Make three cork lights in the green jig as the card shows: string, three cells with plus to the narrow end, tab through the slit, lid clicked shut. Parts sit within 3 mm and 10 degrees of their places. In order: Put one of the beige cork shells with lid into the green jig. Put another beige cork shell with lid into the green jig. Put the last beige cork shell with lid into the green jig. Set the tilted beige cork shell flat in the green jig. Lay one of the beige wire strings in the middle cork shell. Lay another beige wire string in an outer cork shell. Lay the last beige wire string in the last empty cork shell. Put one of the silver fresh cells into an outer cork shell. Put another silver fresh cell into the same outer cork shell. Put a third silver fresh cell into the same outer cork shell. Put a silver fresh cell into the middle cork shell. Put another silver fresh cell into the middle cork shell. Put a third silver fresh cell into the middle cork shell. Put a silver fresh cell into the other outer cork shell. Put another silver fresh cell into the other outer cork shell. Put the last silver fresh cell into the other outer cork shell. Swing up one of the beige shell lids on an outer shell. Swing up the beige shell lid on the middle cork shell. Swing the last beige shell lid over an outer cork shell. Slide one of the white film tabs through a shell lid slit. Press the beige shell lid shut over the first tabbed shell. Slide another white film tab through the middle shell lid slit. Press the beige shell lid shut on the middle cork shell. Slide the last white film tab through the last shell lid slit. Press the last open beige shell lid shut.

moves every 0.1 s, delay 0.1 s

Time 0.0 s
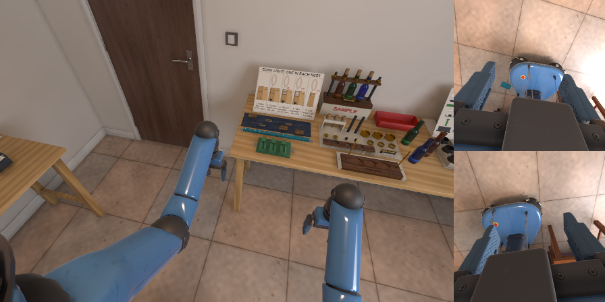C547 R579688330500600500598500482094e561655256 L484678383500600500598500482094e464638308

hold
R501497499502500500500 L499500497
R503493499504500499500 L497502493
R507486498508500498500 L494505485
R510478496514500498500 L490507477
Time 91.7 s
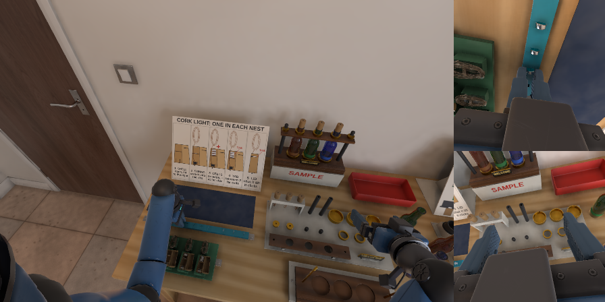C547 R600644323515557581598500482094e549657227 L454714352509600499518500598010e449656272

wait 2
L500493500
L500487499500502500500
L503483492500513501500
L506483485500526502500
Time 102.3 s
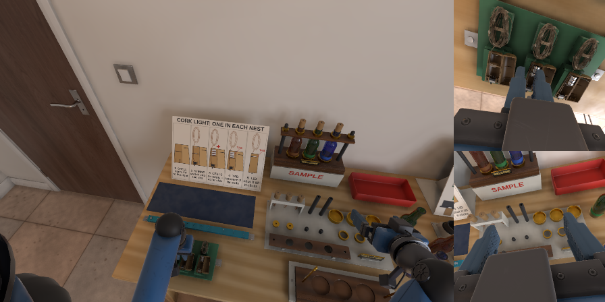C547 R600643323515557581598500482094e549657227 L459706321500600499600500505019e448657245

L478499531498459499500
L478499531498458499500
L478499531498458499500
L478499531498458499500
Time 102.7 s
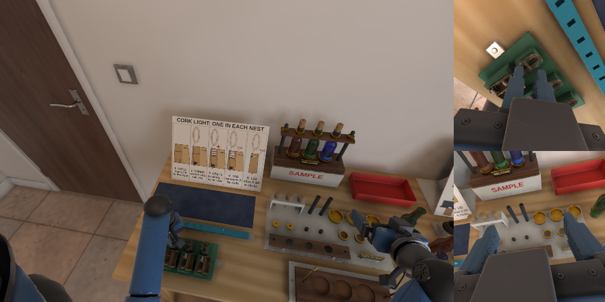C547 R600644323515557581598500482094e549657227 L449706334504600496578499563018e449658258

L478500531499459499500
L479501532499460499500
L484506530500468499500
L493515526500482499500
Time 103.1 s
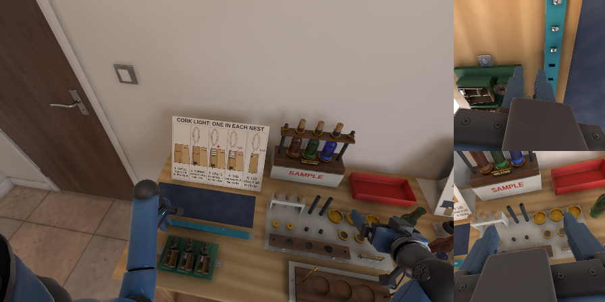C547 R600644323515557581598500482094e549657227 L440707348508600497528500596018e446656272

L500518517500493500500
L501514508
L501509502
hold
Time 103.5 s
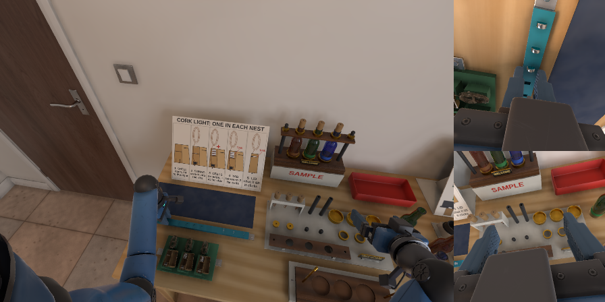C547 R600644322515557581598500482094e549657227 L439713354508600498517500598018e446655276

hold
hold
hold
L500500500500500500491
hold
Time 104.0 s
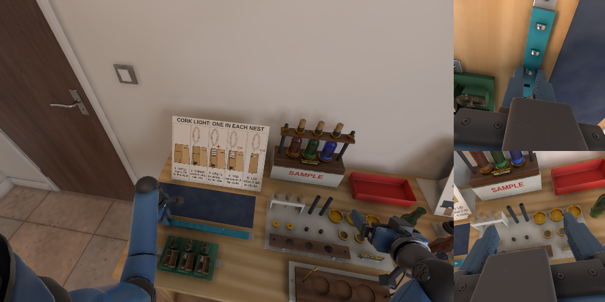C547 R600644323515557581598500482094e549657227 L439714354508600498518500598018e446655276

hold
hold
hold
hold
hold
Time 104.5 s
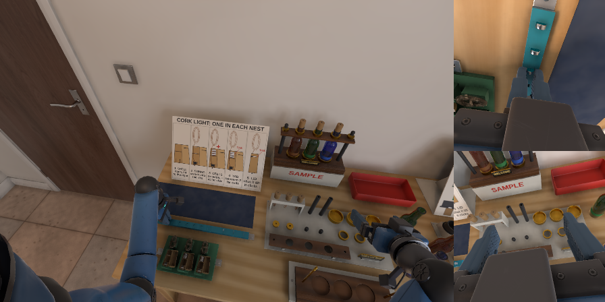C547 R600644323515557581598500482094e549657227 L439714354508600499518500598011e446655276

hold
L500494500
L500487499500503500500
L503482493500514500500
L506482485501526501500
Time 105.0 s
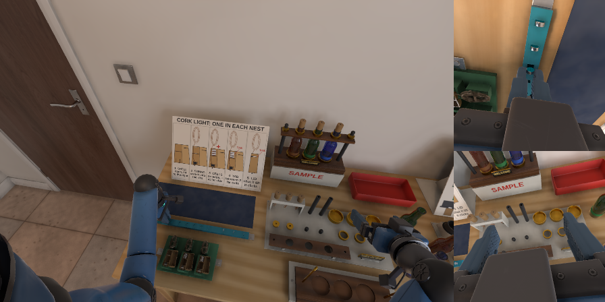C547 R600644323515557581598500482094e549657227 L440709353508600498527500596011e446655275

L508488480501535502500
L510495477501541502500
L510498476501544502500
L510499476502544501500
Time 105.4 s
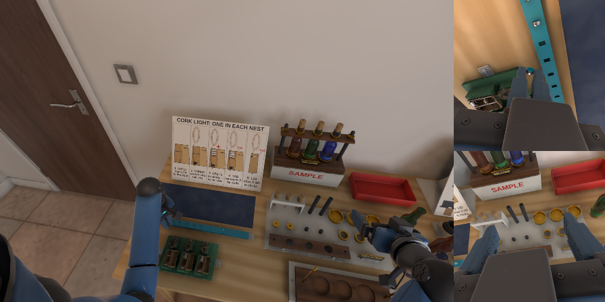C547 R600644323515557581598500482094e549657227 L444706343503600497576500565011e448657266

L510499477502544501500
L509498477502544501500
L509498476502542500500
L509500477502537500500
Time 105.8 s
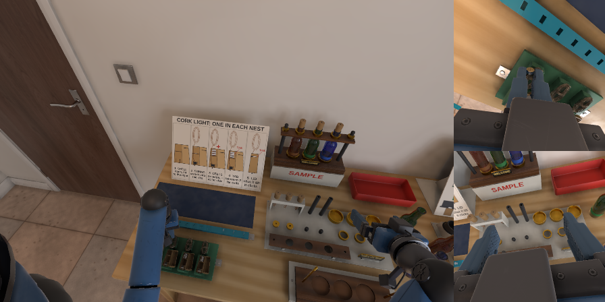C547 R600644323515557581598500482094e549657227 L448705333500600499600500505011e449658255

L505501480501524500500
L500502485500511500500
L499501492
hold
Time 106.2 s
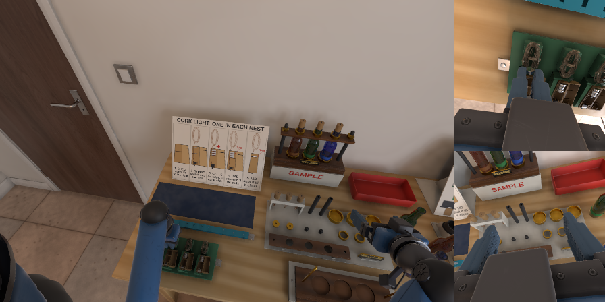C547 R600644323515557581598500482094e549657227 L449706326500600500598500482011e449658247

hold
L499500495
L498501489
L498503486
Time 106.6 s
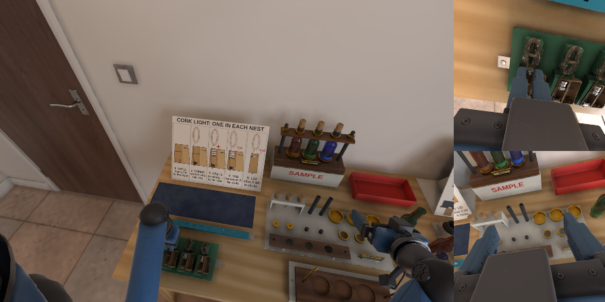C547 R600644322515557581598500482094e549657227 L449706324500600500598500482011e449657245

L498505486
L498506491
L499507497
L500506500
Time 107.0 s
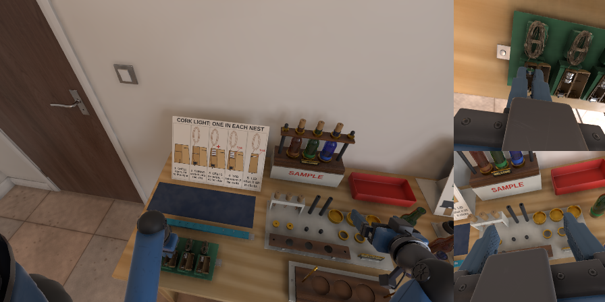C547 R600643323515557581598500482094e549657227 L448708320500600500598500482011e449657241

L500504500
hold
hold
hold
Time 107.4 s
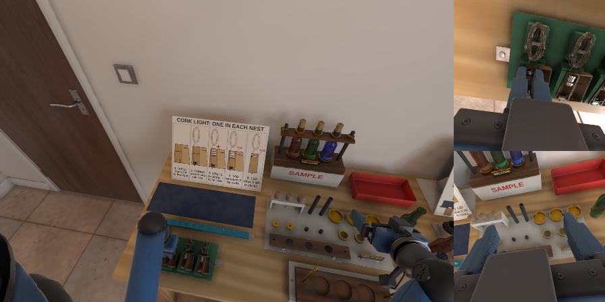C547 R600644323515557581598500482094e549657227 L448709320500600500598500482011e449657241

hold
L500500500500500500504
hold
hold
L500495501500499500500
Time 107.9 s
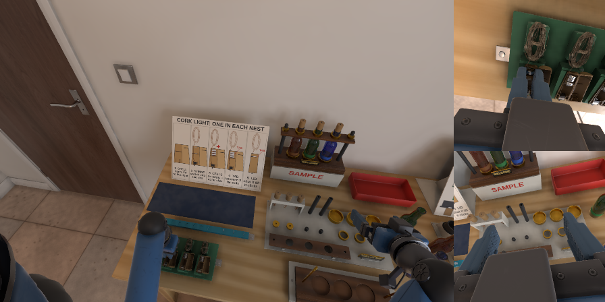C547 R600644323515557581598500482094e549657227 L448709320500600500598500482015e449657241

L499491504500495500504
L494491512499483500500
L488495520498471500500
L485498524498464500500
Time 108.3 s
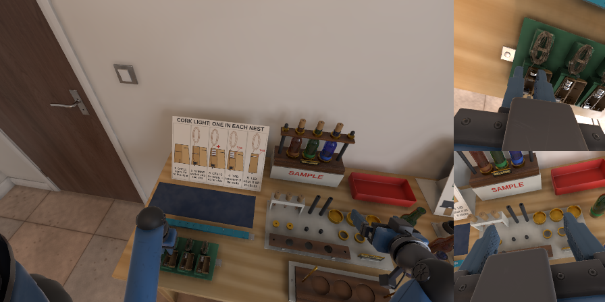C547 R600643323515557581598500482094e549657227 L445706325500600498600500507019e449658247

L485499526498460499500
L485499527498459499500
L484499528498459499500
L484499528498459499500
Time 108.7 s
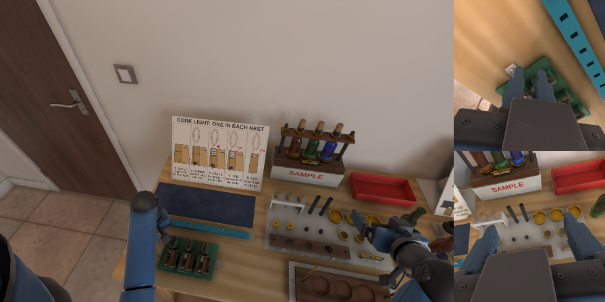C547 R600644323515557581598500482094e549657227 L439706337504600496578500563019e448657261

L485499528499459499500
L485501529499459499500
L487503529499462498500
L493510526500475498500
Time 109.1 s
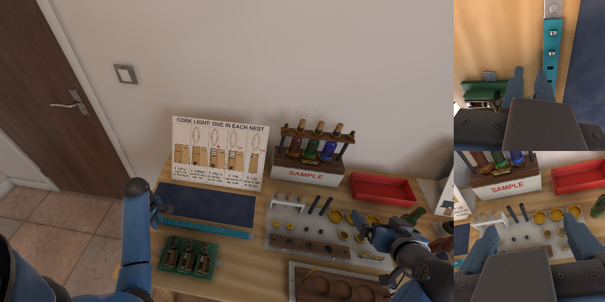C547 R600644323515557581598500482094e549657227 L432707350508600497528500596019e445655273

L498517521501489500500
L501517512
L501512504500499500500
L500506501
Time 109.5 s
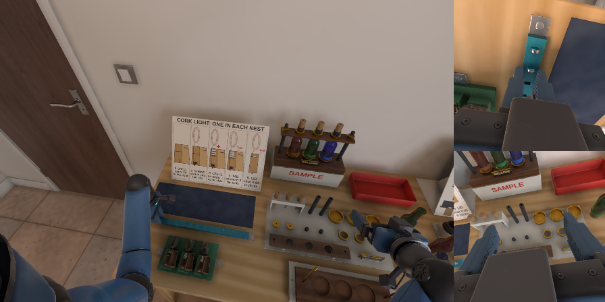C547 R600644322515557581598500482094e549657227 L432713356509600498518500598019e444654278

hold
hold
L500499500500500500491
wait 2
L500500500501501500500
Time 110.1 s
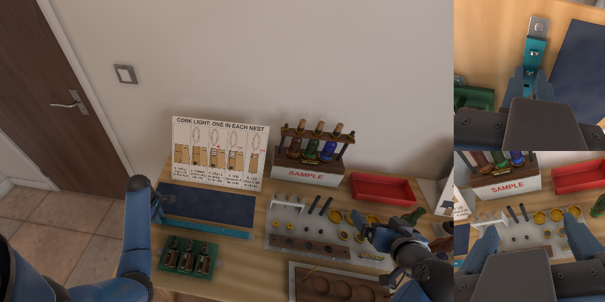C547 R600644323515557581598500482094e549657227 L432714356509600498517500598019e443654279

hold
hold
L500500500500500500497
hold
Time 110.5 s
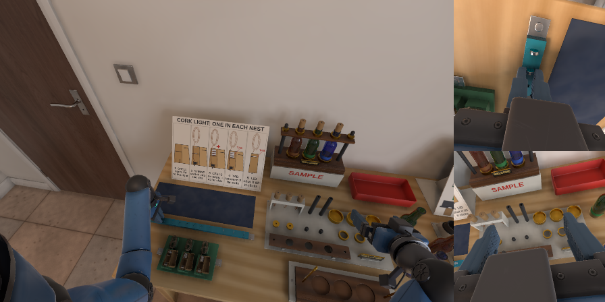C547 R600644323515557581598500482094e549657227 L432714356509600499518499598010e444654278

hold
L500493500
L501487499500502500500
L505483492500513501500
L510482485500526502500
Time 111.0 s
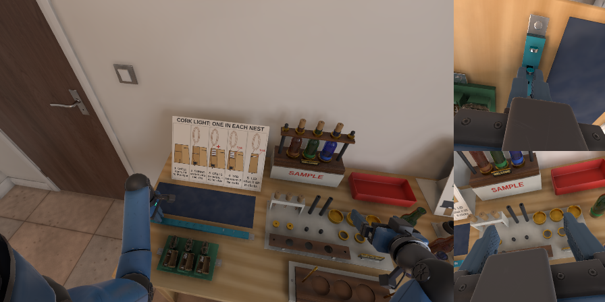C547 R600644323515557581598500482094e549657227 L432710355509600499522499598010e444655277

L515488479501536502500
L517495475501542502500
L517498474501544502500
L517498475501544501500
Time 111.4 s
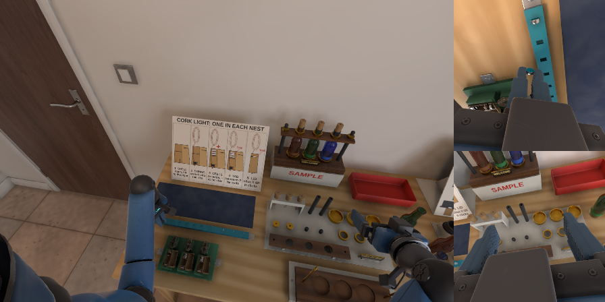C547 R600644323515557581598500482094e549657227 L439706346504600497571500571010e447657267

L518499475502544501500
L517499475502544501500
L516499475502542500500
L515499476502537499500
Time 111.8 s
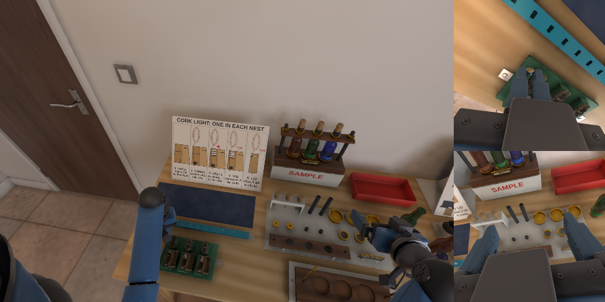C547 R600644323515557581598500482094e549657227 L446705335500600499599500512010e449658255

L509501480501524500500
L502502485500510500500
L499501492500503500500
hold
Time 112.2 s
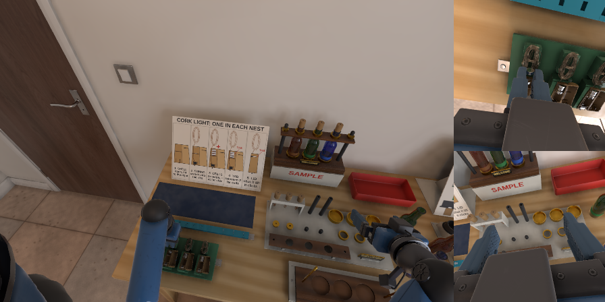C547 R600644323515557581598500482094e549657227 L449705327500600500598500482010e449658248

hold
hold
L500500500
L500500497
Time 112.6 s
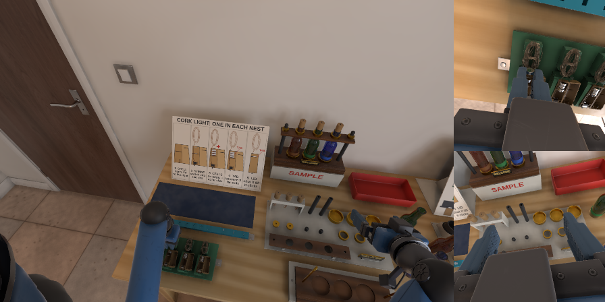C547 R600644323515557581598500482094e549657227 L449705327500600500598500482010e449658247

L499500493
L498500487
L497501481
L497502483
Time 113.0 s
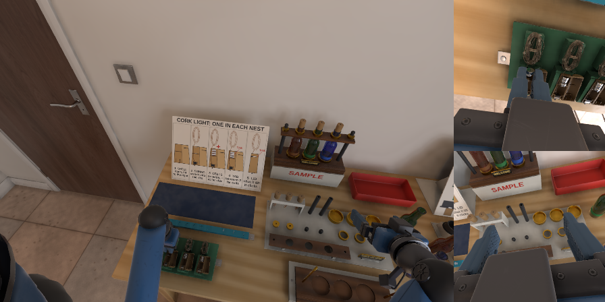C547 R600644323515557581598500482094e549657227 L448706321500600500598500482010e449657242

L498505490
L499507496
L500508499
L500506501
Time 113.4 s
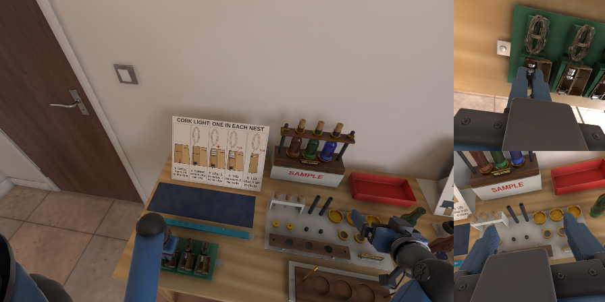C547 R600644323515557581598500482094e549657227 L448708319500600500598500482010e449657239

L500504502
L500502502
hold
hold
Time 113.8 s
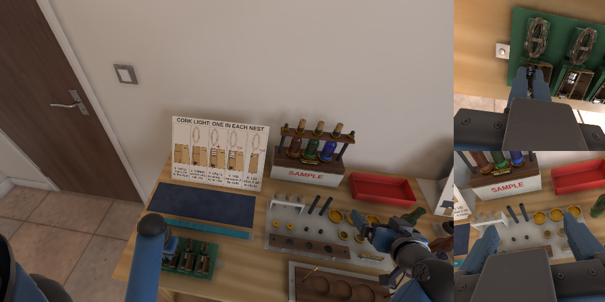C547 R600644323515557581598500482094e549657227 L448709319500600500598500482010e449657240

hold
L500500501500500500504
hold
L500498501500499500500
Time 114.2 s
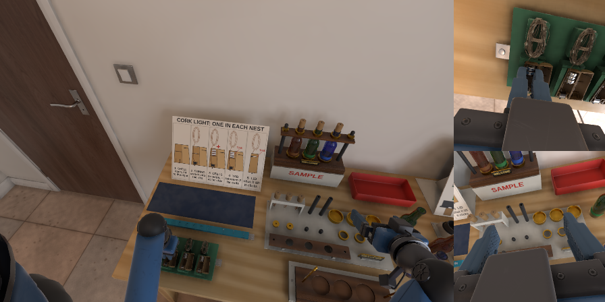C547 R600644323515557581598500482094e549657227 L448709319500600500598500482010e449657240

L499493501500498500500
L495490507500490500505
L488493516500478500500
L483497524500468500500
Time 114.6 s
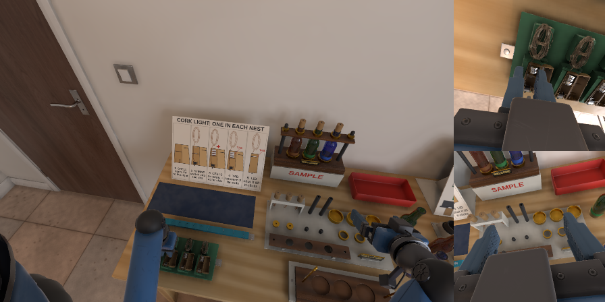C547 R600643323515557581598500482094e549657227 L445706323500600500600500499019e449657244

L480499528500462500500
L478499530500459500500
L477499530500458500500
L477499530500458500500
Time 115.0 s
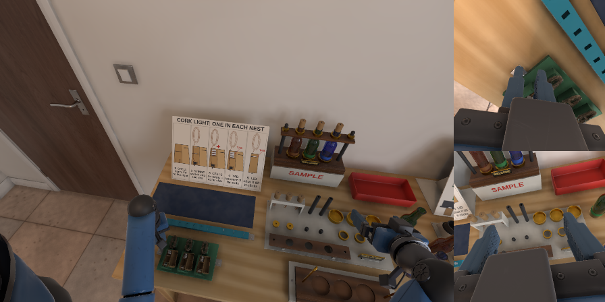C547 R600644322515557581598500482094e549657227 L436706336500600500583500556019e448658257

L478500530500458500500
L478501530500459500500
L479501530500460501500
L484506529500468501500
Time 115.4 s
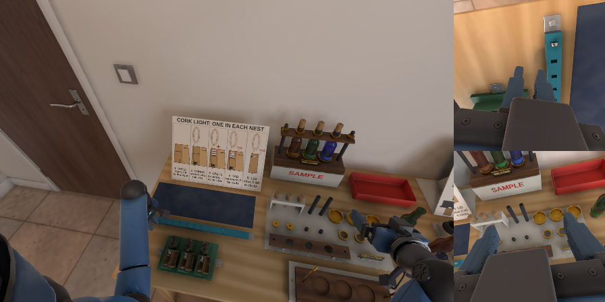C547 R600644323515557581598500482094e549657227 L426706349500600500534500594019e445656272

L493515525501482500500
L499518517501493500500
L501514508
L501508502
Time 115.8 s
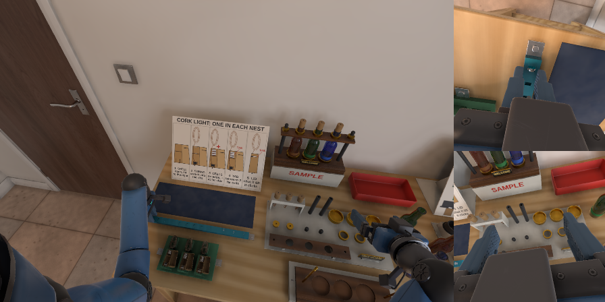C547 R600644322515557581598500482094e549657227 L424713357500600500517500598019e443654279

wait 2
L500500500
hold
L500500500500500500490
hold
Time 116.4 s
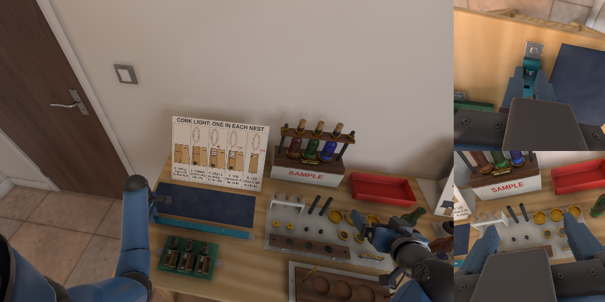C547 R600644323515557581598500482094e549657227 L425714357500600500518500598019e443654279

hold
hold
L500500500
hold
